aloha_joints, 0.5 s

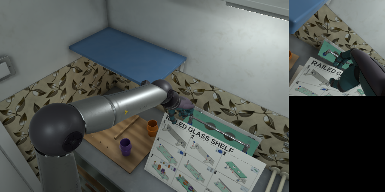R joints -2 14 -6 97 -12 33 14, 584 -41 1166, -1 -8 -100, 98 -18 1, 34, tips 15 22 124, 24 71 125, 6 71 125, -10 40 66, -21 39 60. Torso joints 743. Base. Camera 24 -288 1834, 59 44 -68, 60 -80 0
[-0.037, 0.241, -0.102, 1.693, -0.210, 0.576, 0.241, 0.36, 0.015, 0.022, 0.124, 0.024, 0.071, 0.125, 0.006, 0.071, 0.125, -0.010, 0.040, 0.066, -0.021, 0.039, 0.060, 0.743, 0.000, 0.000, 0.000]

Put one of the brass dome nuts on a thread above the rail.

[-0.298, 0.140, -0.084, 1.969, -0.477, 0.468, 0.657, 0.36, 0.015, 0.022, 0.124, 0.024, 0.071, 0.125, 0.006, 0.071, 0.125, -0.010, 0.040, 0.066, -0.022, 0.040, 0.059, 0.743, 0.000, 0.000, 0.000]
